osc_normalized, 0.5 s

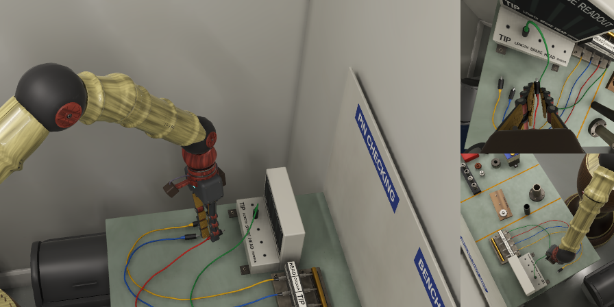R 621 182 88, 5 -25 -97, 22 -94 25, 13. Camera 355 -683 1400, 22 62 -75, 95 -31 3

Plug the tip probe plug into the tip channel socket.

[0.066, 0.071, 0.194, -0.390, 0.136, 0.390, 1.00]
